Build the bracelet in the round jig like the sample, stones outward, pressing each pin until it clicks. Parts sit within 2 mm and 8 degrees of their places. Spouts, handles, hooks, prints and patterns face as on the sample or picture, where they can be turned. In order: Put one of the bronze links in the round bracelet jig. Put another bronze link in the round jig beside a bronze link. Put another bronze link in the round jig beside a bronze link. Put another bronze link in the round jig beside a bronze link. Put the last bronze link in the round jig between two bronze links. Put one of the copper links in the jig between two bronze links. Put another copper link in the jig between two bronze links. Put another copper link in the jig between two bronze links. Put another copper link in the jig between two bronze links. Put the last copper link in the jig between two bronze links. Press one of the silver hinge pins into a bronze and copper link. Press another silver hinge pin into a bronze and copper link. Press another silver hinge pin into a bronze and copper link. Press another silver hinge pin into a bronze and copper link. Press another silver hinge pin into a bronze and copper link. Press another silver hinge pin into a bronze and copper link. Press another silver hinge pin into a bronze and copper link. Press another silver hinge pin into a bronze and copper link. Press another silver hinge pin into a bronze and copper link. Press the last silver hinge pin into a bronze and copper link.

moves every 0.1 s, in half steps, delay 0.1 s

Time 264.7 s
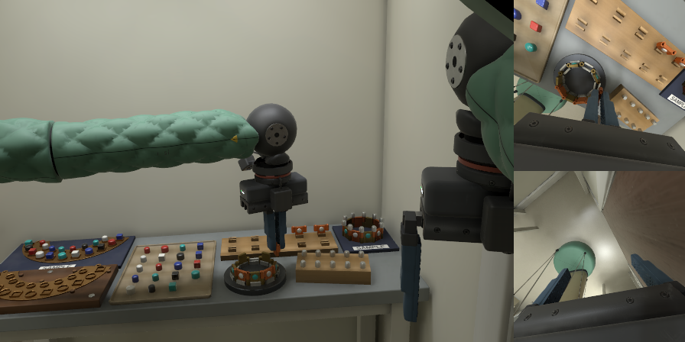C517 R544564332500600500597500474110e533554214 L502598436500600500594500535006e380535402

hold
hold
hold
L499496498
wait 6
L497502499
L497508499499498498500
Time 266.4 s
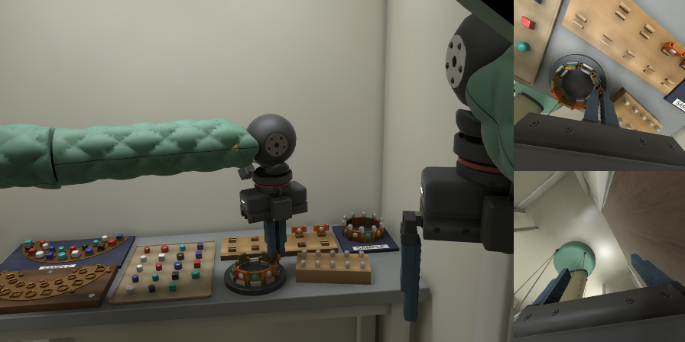C517 R544564332500600500597500474110e533554214 L502602436500600500593500536006e380536401

L492498498
L492500498
L494500499
L496504498
L499508498
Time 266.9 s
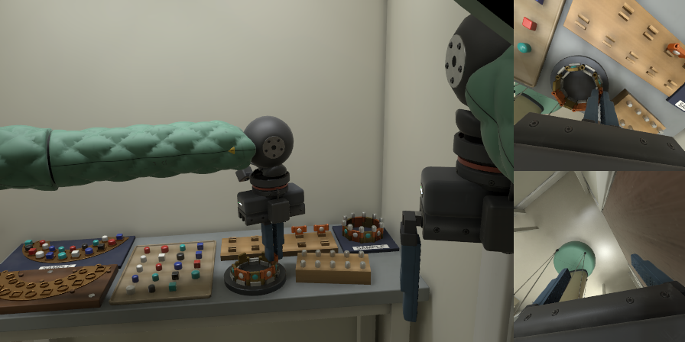C517 R544564332500600500597500474110e533554214 L501603436500600500593500536006e379537401

L499508498
L499504498
hold
hold
L498498497500500500510
hold
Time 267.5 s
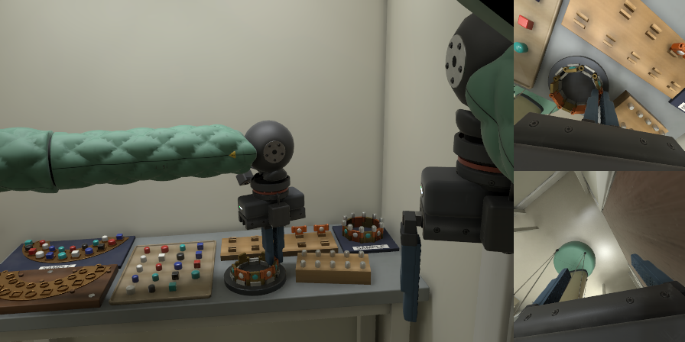C517 R544564332500600500597500474110e533554214 L501605436500600500593500536006e380537400

hold
hold
hold
L497496499
hold
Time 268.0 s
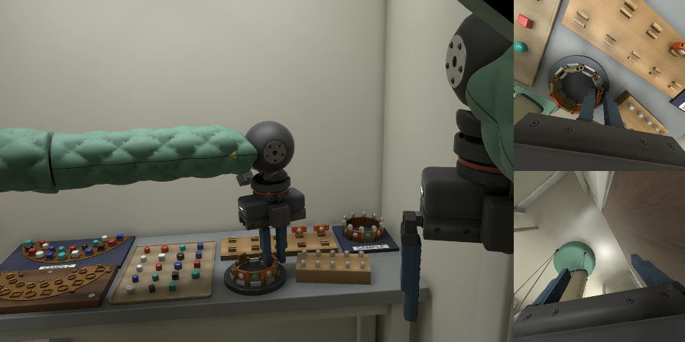C517 R544564332500600500597500474110e533554214 L501605436500600500593500536016e380537400

hold
hold
hold
hold
hold
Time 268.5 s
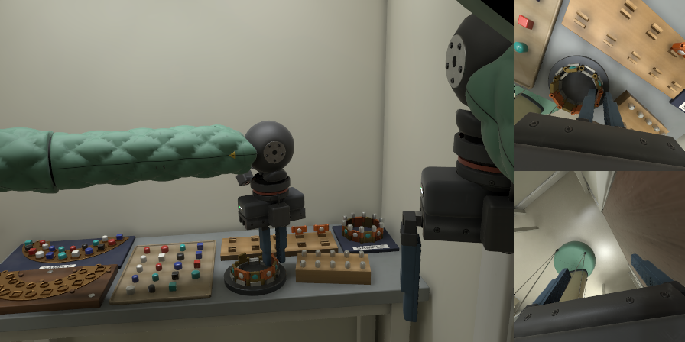C517 R544564332500600500597500474110e533554214 L501605436500600500593500536016e380537400

hold
L497488499
L498476501502498499500
L503466512502486499500
L510466527500468500500
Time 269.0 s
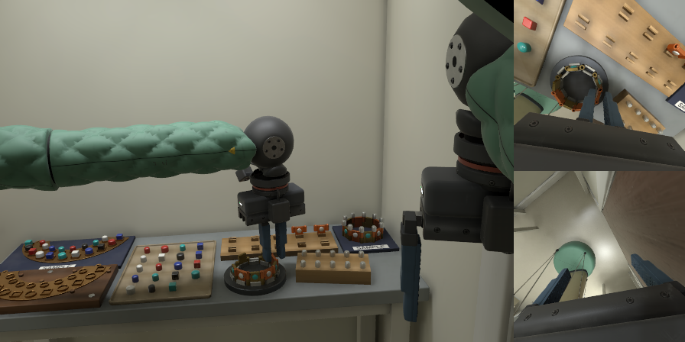C517 R544564332500600500597500474110e533554214 L501602436500600500593499537016e379537401

L524472551500438500500
L534486574500414500500
L538494587500400500500
L539498589500398500500
L536496581500404500500
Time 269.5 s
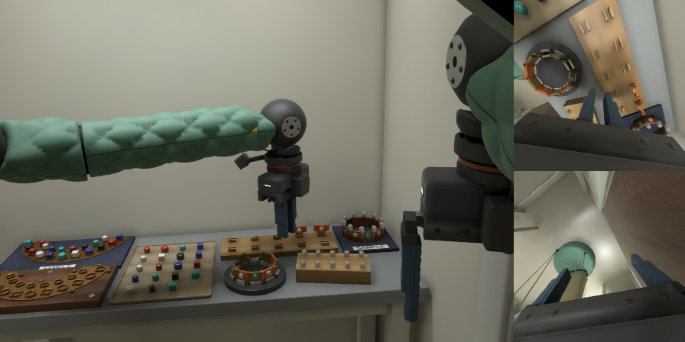C517 R544564332500600500597500474110e533554214 L509598454500600500550500587016e392535400

L528498565502420499500
L519502547503442501500
L509506528503464501500
L502504513502482499500
hold
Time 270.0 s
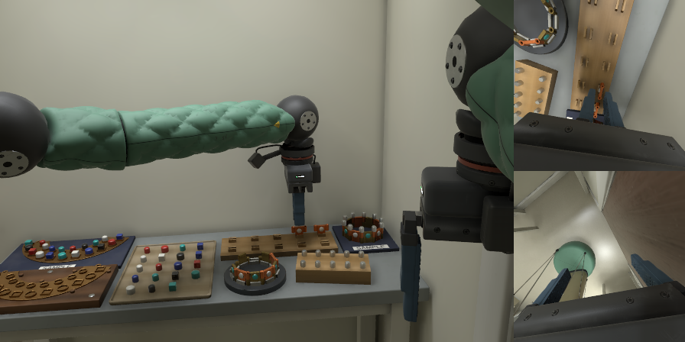C517 R544564332500600500597500474110e533554214 L515599467500600500496500600016e408531399

L500498500
hold
hold
hold
hold
hold
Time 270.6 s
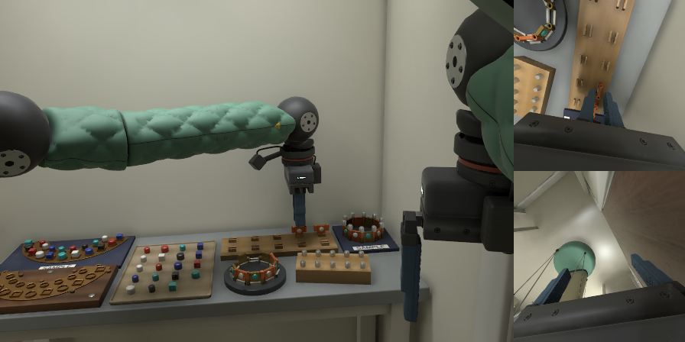C517 R544564332500600500597500474110e533554214 L515600468500600500496500600016e409530398

hold
L496496498
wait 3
L496502498
L496508498
L496516498500498500500
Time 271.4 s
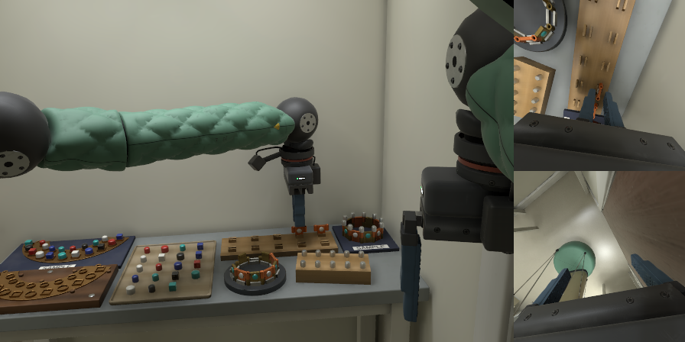C517 R544564332500600500597500474110e533554214 L515600468500600500496500600016e409531398

L496518498
L496514498
L496506498
hold
hold
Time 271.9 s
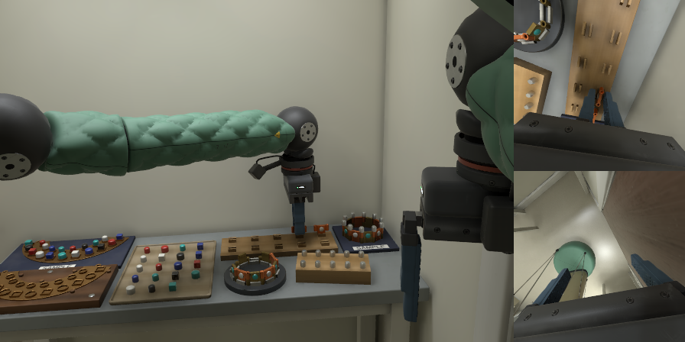C517 R544564332500600500597500474110e533554214 L514605467500600500495500600016e410531397

L499496498500500500490
hold
hold
hold
hold
L497496499500500500497
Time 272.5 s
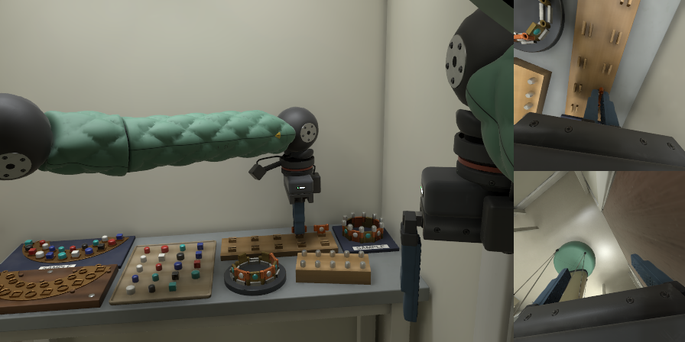C517 R544564332500600500597500474110e533554214 L515605467500600500495500600006e410531397

hold
hold
L496496498502500499506
hold
hold
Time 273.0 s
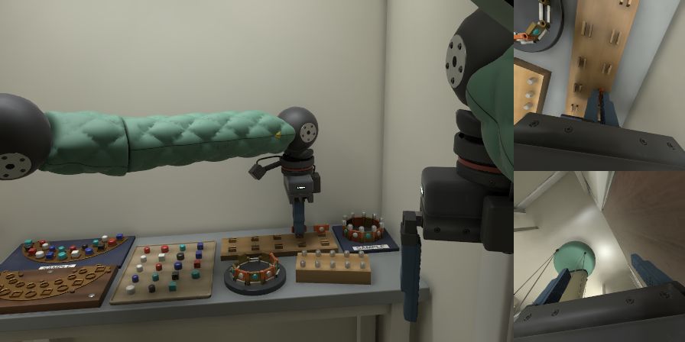C517 R544564332500600500597500474110e533554214 L514605467500600501495499600006e410531397

L499486498
L499476498500504500500e514492500
L494460494500514500500
L490454488500530500500
L482462483500556500500
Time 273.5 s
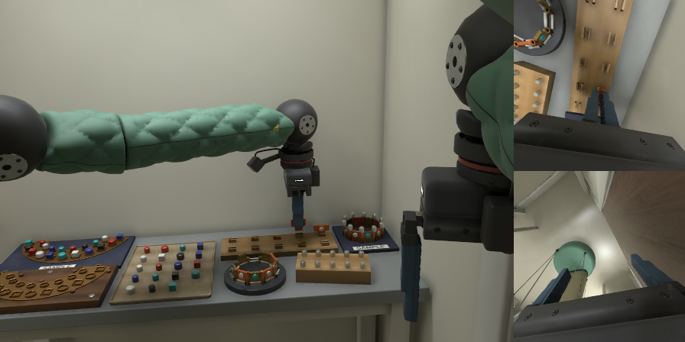C517 R544564332500600500597500474110e533554214 L514599467500600501502499600006e408531398

L476478478498580501500
L472488475498596501500
L471494474500604500500
L471498471499606498500
L470498469498608501500e464486521
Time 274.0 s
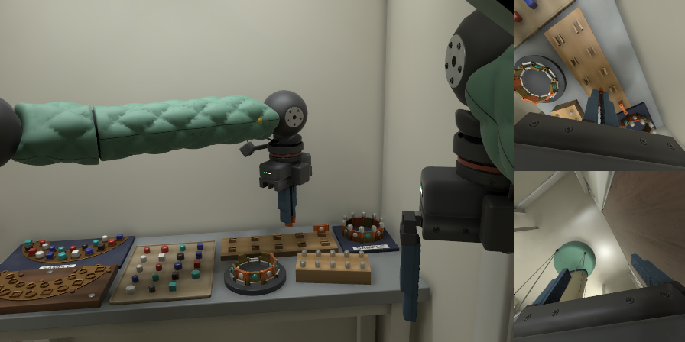C517 R544564332500600500597500474110e533554214 L508596461500600501572499569006e396530404

L469496470498608501500e465486520
L468498469500610500500
L470496472499606498500
L470496472500608500500
L470496472498608501500
